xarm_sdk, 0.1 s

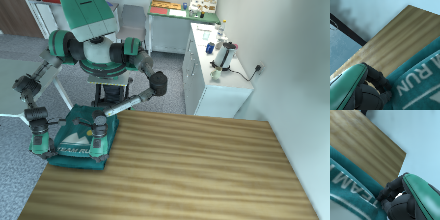R 601 -123 77, -15 -1 -99, 99 0 -15, 0, tips 14 51 120, 26 54 125, 4 57 126, -13 50 122, -27 51 109. L 604 105 82, -13 1 -99, -99 5 13, 0, tips 18 -45 122, 24 -59 126, 5 -58 126, -13 -51 122, -28 -53 109. Base. Camera 913 361 829, -64 7 -76, -1 99 10
right.set_servo_cartesian([601.2, -122.6, 77.4, -171.3, 0.7, 90.4])
right.set_gripper_position(0)
right.move_thumb(14.5, 51.2, 119.5)
right.move_index(25.8, 54.0, 125.4)
right.move_middle(3.7, 57.2, 125.8)
right.move_ring(-12.6, 49.6, 121.8)
right.move_little(-27.3, 51.2, 109.0)
left.set_servo_cartesian([603.5, 105.4, 81.6, 172.4, 0.3, -93.1])
left.set_gripper_position(0)
left.move_thumb(17.8, -45.3, 121.7)
left.move_index(23.8, -58.6, 126.0)
left.move_middle(4.7, -57.7, 125.8)
left.move_ring(-12.7, -51.2, 121.7)
left.move_little(-27.7, -52.9, 109.1)
base.move(0.0, 0.0, 0.0)

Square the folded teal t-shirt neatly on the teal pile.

right.set_servo_cartesian([603.3, -121.8, 82.9, -171.3, 0.7, 90.4])
right.move_thumb(19.5, 72.0, 107.5)
right.move_index(19.4, 36.5, 116.8)
right.move_middle(4.6, 45.6, 120.3)
right.move_ring(-12.6, 49.8, 121.7)
right.move_little(-27.2, 51.1, 109.0)
left.set_servo_cartesian([604.7, 105.8, 85.1, 172.3, 0.4, -93.2])
left.move_thumb(20.0, -71.5, 107.3)
left.move_index(19.8, -38.1, 116.6)
left.move_middle(4.9, -46.0, 120.4)
left.move_ring(-12.7, -50.2, 121.7)
left.move_little(-27.6, -52.6, 109.0)
